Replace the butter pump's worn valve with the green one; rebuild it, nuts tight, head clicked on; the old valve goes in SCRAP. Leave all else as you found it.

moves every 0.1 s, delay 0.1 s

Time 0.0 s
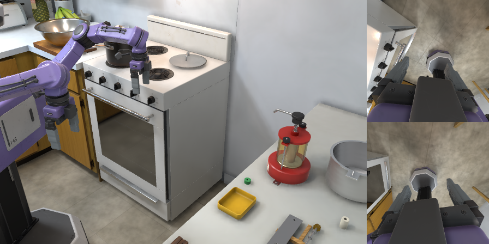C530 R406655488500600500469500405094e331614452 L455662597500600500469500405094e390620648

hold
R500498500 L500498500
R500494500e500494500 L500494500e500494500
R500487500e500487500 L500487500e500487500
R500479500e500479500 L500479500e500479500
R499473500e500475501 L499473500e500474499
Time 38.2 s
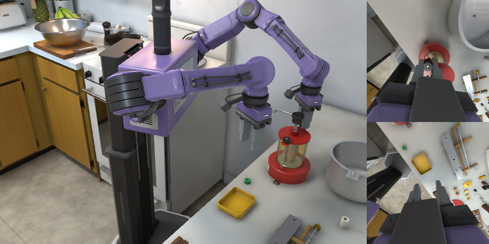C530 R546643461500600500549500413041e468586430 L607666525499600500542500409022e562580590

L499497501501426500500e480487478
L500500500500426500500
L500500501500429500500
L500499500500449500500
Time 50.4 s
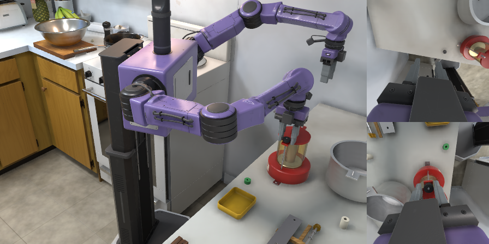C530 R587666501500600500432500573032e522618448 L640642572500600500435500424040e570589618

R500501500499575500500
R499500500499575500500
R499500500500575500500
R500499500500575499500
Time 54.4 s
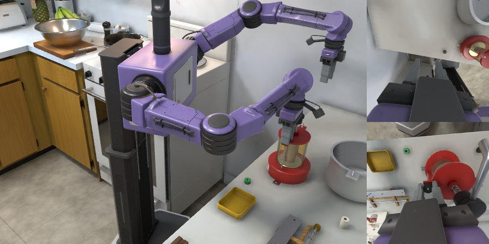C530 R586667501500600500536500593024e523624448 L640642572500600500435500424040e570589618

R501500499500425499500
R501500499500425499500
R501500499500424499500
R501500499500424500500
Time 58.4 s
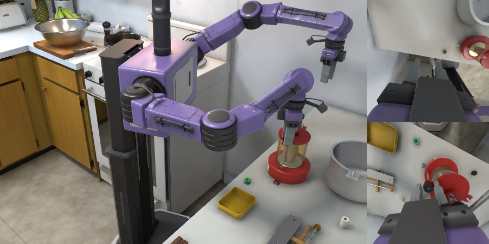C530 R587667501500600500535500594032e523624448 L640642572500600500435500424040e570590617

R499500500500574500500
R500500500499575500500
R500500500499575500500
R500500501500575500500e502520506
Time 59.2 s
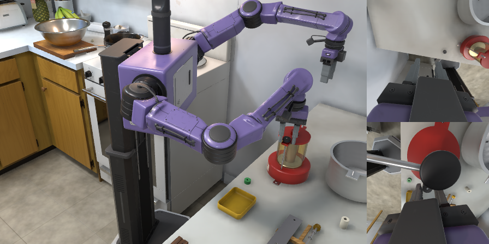C530 R587667501500600500586500449032e524636451 L640642572500600500435500424040e570589618

R500500500500574500500
R500500500500575500500
R499500500500575500500
R499500500500571500500
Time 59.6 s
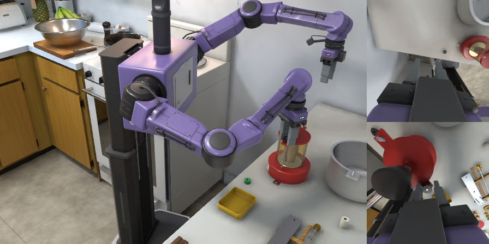C530 R587667501500600500515500401032e524641454 L640642572500600500435500424040e570589618

R499500500500550500500
R500500500500527500500
hold
R500500500
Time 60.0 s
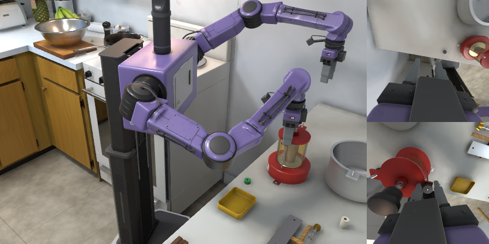C530 R587666501501600500471500404032e524644455 L640642572500600500435500424040e570589618

hold
hold
R500500500500498500468
R500500500500494500500
R500500499500475500500
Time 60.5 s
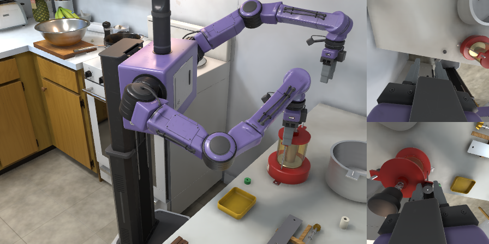C530 R587667501500600500472500404023e524644455 L640642572500600500435500424040e570589618

R500500499500453500500
R500500499500435500500
R500500499500428500500
R500500499500425500500
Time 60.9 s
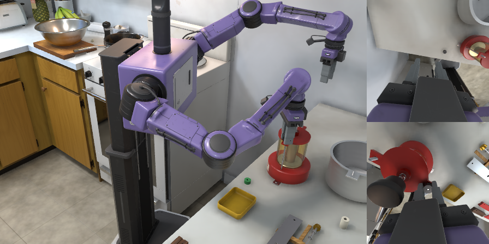C530 R587667501500600500524500403022e524640453 L640642572500600500435500424040e570589618

R500500499499425500500
R500500499499424500500
R500500498499424500500e499484494
R500500498500424500500
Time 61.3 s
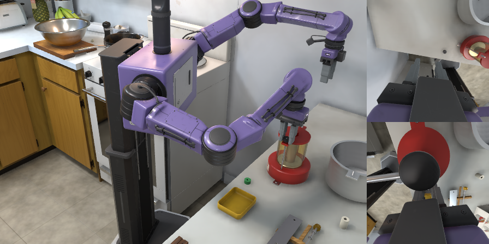C530 R587667501500600500590500457022e523634451 L640642572500600500435500424040e570589618

R500500498500425500500
R500499498500425500500
R500499498500425500500
R501499499500424499500
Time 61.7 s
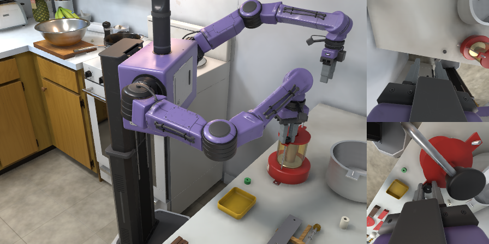C530 R586667501499600500591501541022e523629449 L640642572500600500435500424040e570589618

R501499499500424499500
R501499499500424499500
R501499499500424500500e498486498
R501499499500424500500
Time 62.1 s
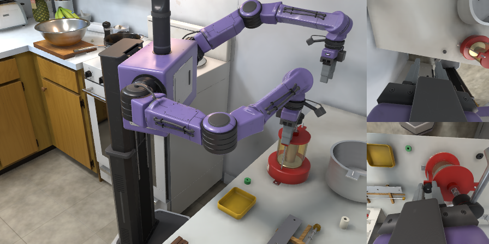C530 R586666501499600500536501593022e523624448 L640642572500600500435500424040e570589618

R501499499500424500500
R501499499501425500500
R501499499501425500500
R501499499501425500500
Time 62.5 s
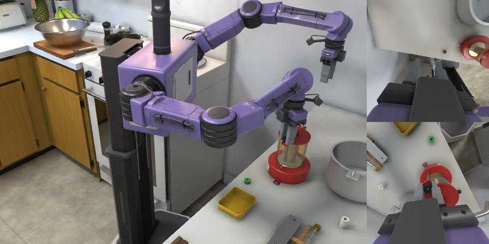C530 R586666501500600499442500581022e522618448 L640642572500600500435500424040e570589618

R501499499501425500500
R501499499500424500500e498489500
R501499499500425500500
R501499500500425500500
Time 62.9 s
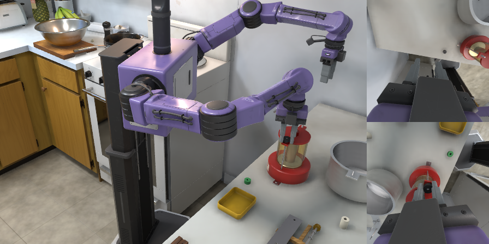C530 R587666501500600500400500507022e522614448 L640642572500600500435500424040e570589618

R500499500500425500500
R500499500500424500500
R500499500500424500500
R500499500500425500500e499493501
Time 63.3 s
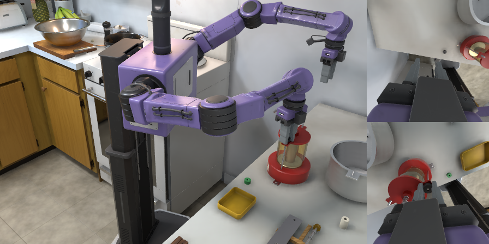C530 R587666501500600500431500428022e521610449 L640642572500600500435500424040e570589618

R500499500500429500500
R500499499500450500500
R500499499500473500500
hold
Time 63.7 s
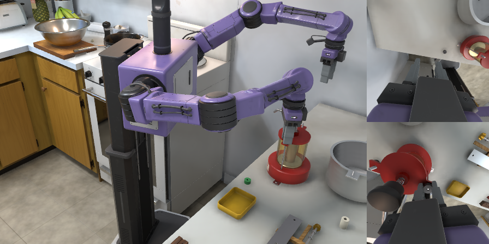C530 R587666501500600499498499400022e521608449 L640642572500600500435500424040e570589618

hold
hold
hold
R500499499500501500510
R500499499500506500500
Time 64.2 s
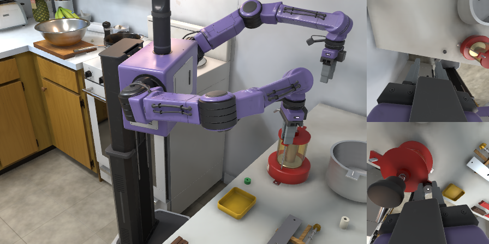C530 R587666501500600499502499400022e521608449 L640642572500600500435500424040e570589618

R500499500500525500500
R500500500500547500500
R500500501500564500500
R499501500500572500500
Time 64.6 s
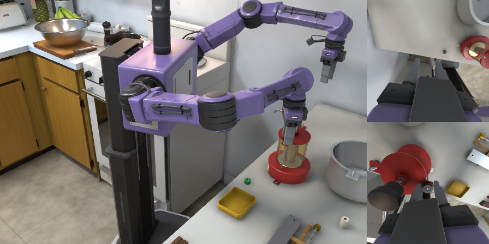C530 R587666501500600499469499405032e521609449 L640642572500600500435500424040e570589618

R500500500500574500500e501512498
R499500500500575500500
R500500500500575500500
R500500500500575500500
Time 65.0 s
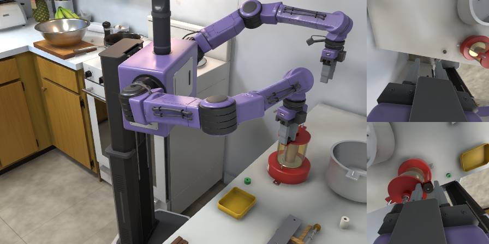C530 R587666501500600499408500462032e521613448 L640642572500600500435500424040e570589618

R500500500500575500500
R500500500500575500500e501514498
R500500500500575500500
R499500500499575500500
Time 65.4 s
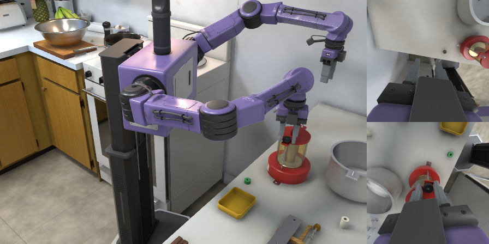C530 R587666501500600500412500547032e522617448 L640642572500600500435500424040e570589618

R500500500499575500500
R500500500499575500500
R500500500500575500500e501516500
R499500500500575500500
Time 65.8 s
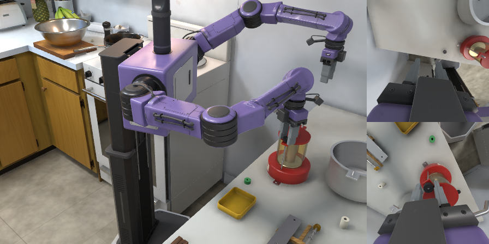C530 R587666501499600500480500598032e522621448 L640642572500600500435500424040e570589618

R499500500500575500500
R500500500499575500500
R500500500499575500500
R500500500499574500500e502518504
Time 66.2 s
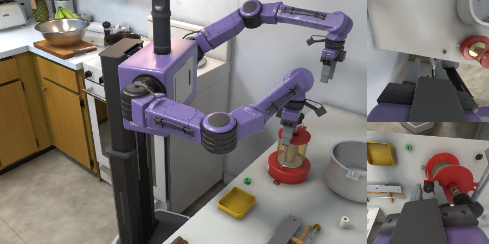C530 R587666501500600500563500578032e523626449 L640642572500600500435500424040e570589618

R500500500500574500500
R500501500500574500500
R500500500500575500500
R500500500500575500500
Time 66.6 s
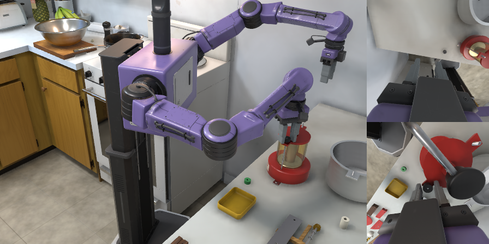C530 R587666501500600500600500502032e523632450 L640642572500600500435500424040e570589618

R499500500500575500500
R499500500500575500500
R500500500500575500500
R500500500500575500500
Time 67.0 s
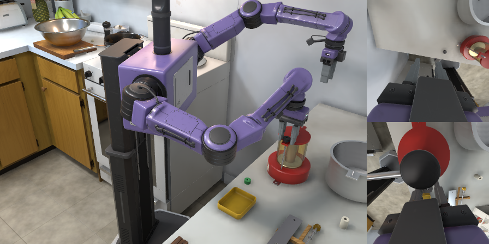C530 R587666501500600500565500424032e524638452 L640642572500600500435500424040e570589618

R500500500500575500500
R500501500500571501500e502518511
R500500500500550501500
R500500500500527500500
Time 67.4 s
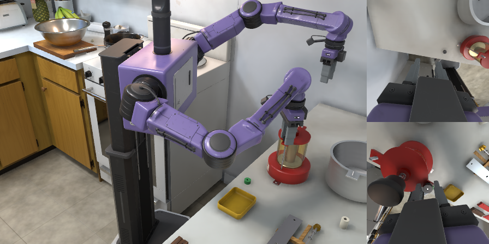C530 R587666501500600500485500401032e524644455 L640642572500600500435500424040e570589618

hold
hold
hold
hold
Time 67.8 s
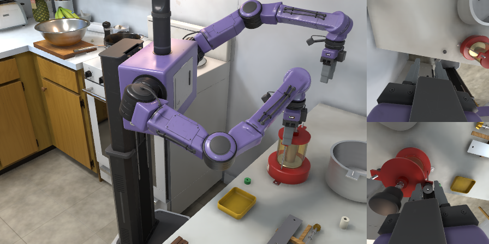C530 R587666501500600500471500404032e524644455 L640642572500600500435500424040e570589618

R500500500500498500468
R500500500500493500500
R500500499500474500500
R500500499500453500500
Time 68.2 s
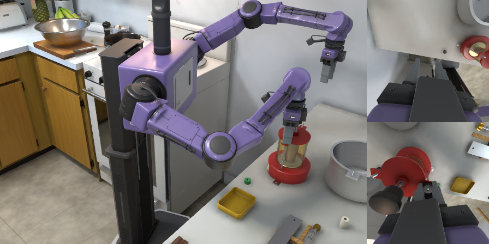C530 R587666501500600500480500402024e524644455 L640642572500600500435500424040e570589618

R500500499500436500500
R500500499500428500500
R500499498500426500500
R500499498500425500500
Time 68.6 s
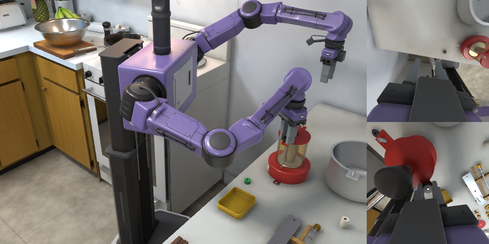C530 R587666501500600500555500416024e524639452 L640642572500600500435500424040e570589618

R500499498500425500500
R500499498500424500500
R500499498500424500500
R500499498500424500500
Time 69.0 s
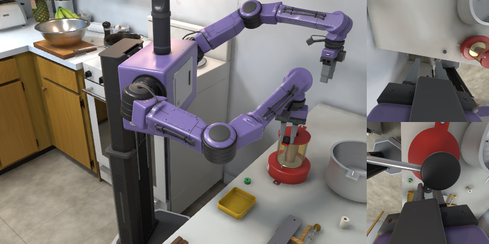C530 R587666501500600501599500489024e523633450 L640642572500600500435500424040e570589618

R500499498500425500500
R500498498499425500500e499482497
R500498498499425500500
R501498498500424500500
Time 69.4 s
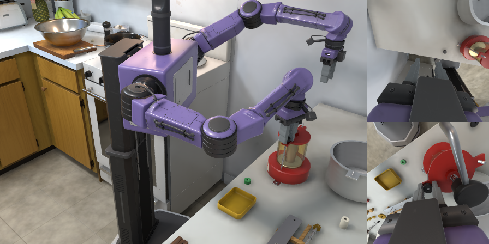C530 R586666501499600500572500569024e523627449 L640642572500600500435500424040e570589618

R501498498500424500500
R501498498500425499500
R501498498500425499500
R501498499500425499500e498485499
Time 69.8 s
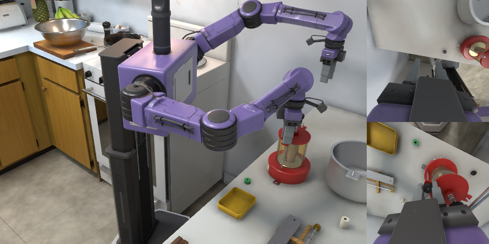C530 R586666501499600500493500600024e522621448 L640642572500600500435500424040e570589618

R501498499500424499500
R501497499500424500500
R501497499501424500500
R501497499501425500500e499490500
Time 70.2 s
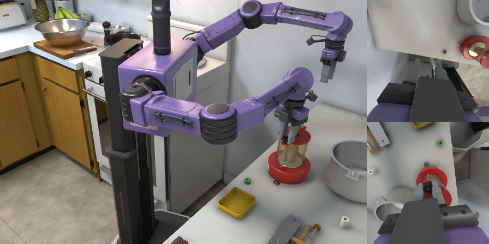C530 R586666501499600499419500558024e522616448 L640642572500600500435500424040e570589618

R501497499501425500500
R501497499501424500500
R500497499501424500500
R500497500500424500500
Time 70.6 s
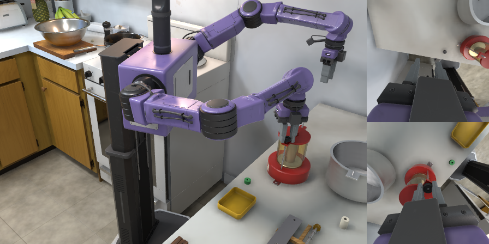C530 R587666501500600500403500474024e521613448 L640642572500600500435500424040e570589618

R500497500500425500500
R500499500500425500500
R500499500500425500500e498492501
R500500500500429500500
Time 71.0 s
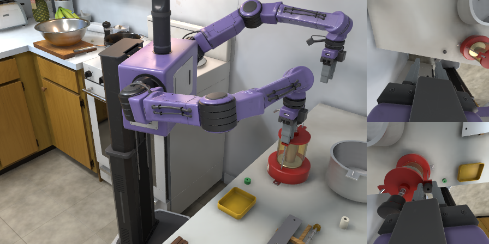C530 R587665501500600500459500409024e521608449 L640642572500600500435500424040e570589618

R500500500500450500500
R500500500500473500500
hold
hold
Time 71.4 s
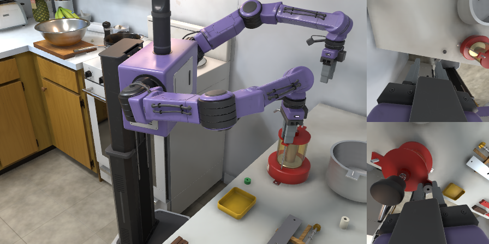C530 R587665501500600500502500400024e521607449 L640642572500600500435500424040e570589618

hold
hold
R500491500500508500500 L500500500500500500524
R500483500500517500500 L499500499
R500474500500529500500 L494499491
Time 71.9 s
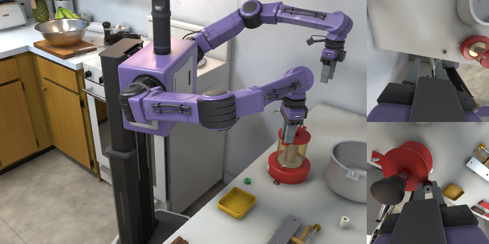C530 R587664501500600500498500400024e520606449 L640642572500600500435500424064e570589618

R499471499500539500500 L486498481
R497470498500548500500 L476497467
R494472496500554500500e496494497 L468497456e494488490
R487480490500559500500 L463497449e494488486
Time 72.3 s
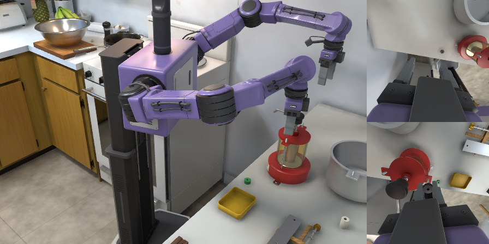C530 R586654501500600500453500412024e519603450 L635641565500600500435500424064e569586616

R481488485500563500500 L462497447e494488482
R477495481500566500500 L462498446e494488478
R474498479500567501500 L461497446e494489475
R473500478500567501500 L461498446500501500500e493490473
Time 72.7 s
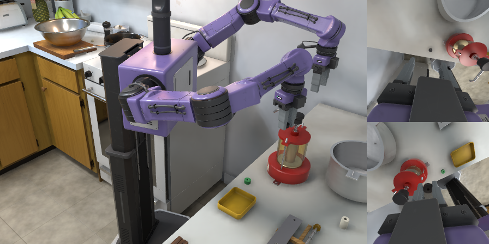C530 R580650496501600499406500466024e514605443 L622641547500600500435500424064e566582609

R473501479500567501500 L461497447e493491471
R474504480500568500500 L461497447e492492468
R476509481500568500500 L461497447e491493466
R479521483500568500500 L463500448e491496465
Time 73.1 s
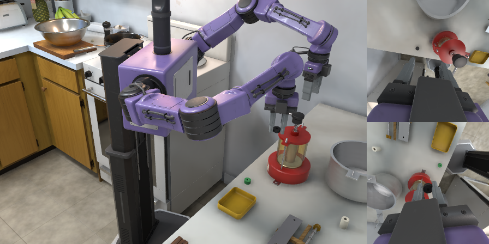C530 R571651489500600500410500543024e507609435 L609640529500600500435501424064e563579598

R483534486500567500500 L466504452e492499467
R489550492500563500500 L476513466
R495562496500558501500 L486521481
R499569499500555501500 L495525493
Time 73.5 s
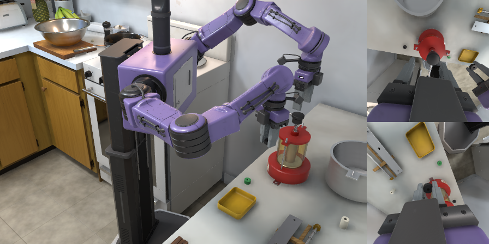C530 R566660485500600500457500590024e503617431 L598641515500600501435501424064e561579590

R500571501499553500500 L499526499
R499571501499552500500e496546501 L500525500
R499569500499551499500 L500522500
R499562499500546499500 L499514500
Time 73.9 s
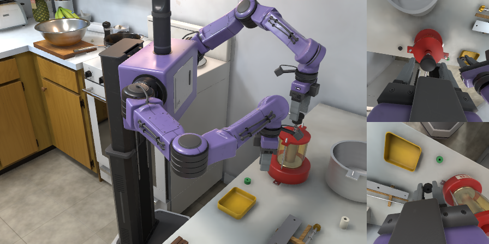C530 R566687485499600500526501597024e502635430 L597651513500600500435500424064e563581588

R500552500500538499500 L500507500
R500537500500525500500
R500525501500513500500
R500517500
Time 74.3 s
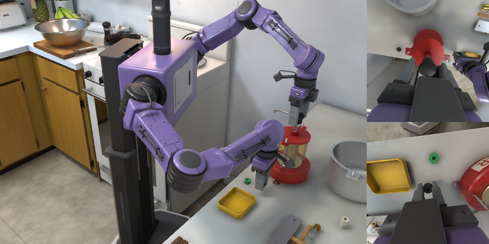C530 R566704484499600500563501578024e501644432 L597653513500600500435500424064e563582588

R499515500
R499510500
hold
R500501500
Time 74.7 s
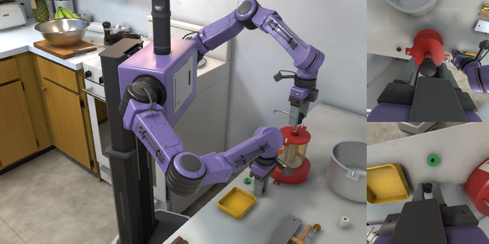C530 R565709485500600500565500576024e500646432 L597653513500600500435500424064e563582588

hold
hold
R500500500500500500526 L500500500500500500460
L500500500500500500460
L500500500500500500460
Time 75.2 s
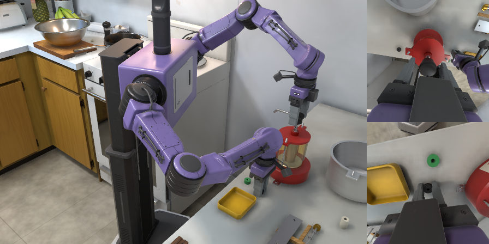C530 R565709485500600500564500576032e500646432 L597653513500600500435500424056e563582588

L500500500500500500490
R500494500 L500494500500500500490
R500483500 L500485500500500500490
R500467500 L500475500
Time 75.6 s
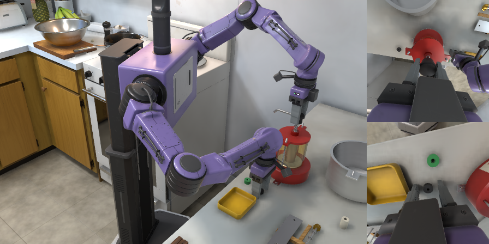C530 R565708484500600500564500576050e500645432 L597653513500600500435500424040e563581588

R500451501 L499471500e496494502
R500440501 L499470501
R500434501 L499471501
R500433500e505471498 L500466501
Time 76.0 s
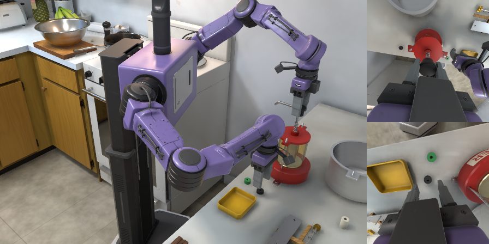C530 R566692485500600500565500576050e501636430 L597643513500600500435500424040e561579589

R500433500 L500456500
R502434503 L505451507
R507435508 L513452519
R518445519 L523464535
